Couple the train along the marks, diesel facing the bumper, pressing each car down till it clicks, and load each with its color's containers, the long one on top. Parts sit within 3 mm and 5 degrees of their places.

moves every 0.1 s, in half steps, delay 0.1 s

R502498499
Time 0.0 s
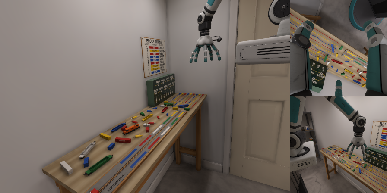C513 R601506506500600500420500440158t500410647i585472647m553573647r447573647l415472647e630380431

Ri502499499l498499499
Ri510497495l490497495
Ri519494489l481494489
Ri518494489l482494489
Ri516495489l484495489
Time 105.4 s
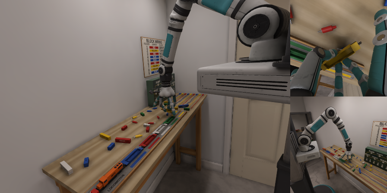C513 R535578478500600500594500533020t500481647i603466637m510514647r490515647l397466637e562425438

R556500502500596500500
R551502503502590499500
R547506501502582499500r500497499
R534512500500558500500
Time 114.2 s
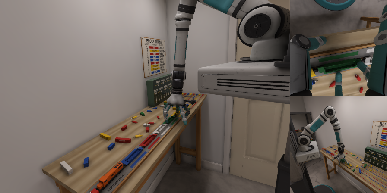C513 R538585451485598490401486505096t500444646i613463629m533545646r467545647l385463627e561424436

Rm500501502l501500501
R503512498493500497500l502500501
R503508498495500496500l502500501
R503506498499500496500l502500500
R502502496503500493500l502500501
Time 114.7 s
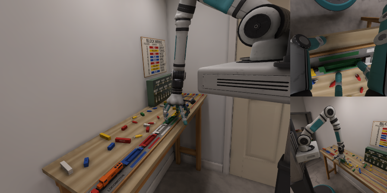C513 R538584451486599490401487505097t500444646i613463629m534546646r467545647l386463628e561424436

R502494496505500494500m499500502l500499499
R499486496505500494500l499499497
R498476494m499500501l496499496
R490470490500502497500t500502500m499499499r501499500l496500496
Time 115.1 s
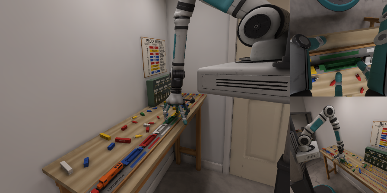C513 R537582451490599494401491505097t500444646i613463629m533546648r467545647l391464632e560421432

R459472470500506497500t500505501m497496499r503496500
R425478451500508497500t500508501m496494499r505493500
R403484437502510496500t500510500m494492499r507491500
R394490431502510496500t500511500m494491500r507490500
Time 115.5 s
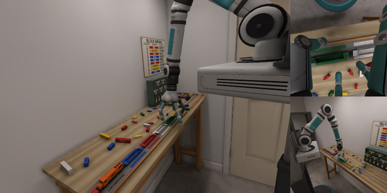C513 R529577445492600495401492508089t500449647i613463629m531543647r469542647l391465633e556418425

R391494431500512497500t500512500m493490500r507490500
R393496430500512497500t500512500m493490500r507490500
R393496430500512497500t500511500m493490500r507490500
R393498430500512497500t500511500m493490500r507490500
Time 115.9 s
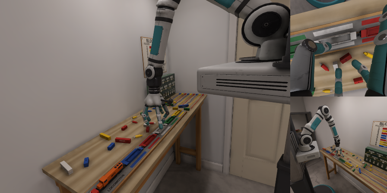C513 R503576429495600497401496517058t500464647i613463629m522531647r478530647l391465633e541421409

R391498431500512497500t500511500m493490500r507490500
R391500431500510497500t500506499m493490499r504495499
R391500431500510497500t500506499m496495499r504495499
R394502431502512499500t500502499m499499499r502498499
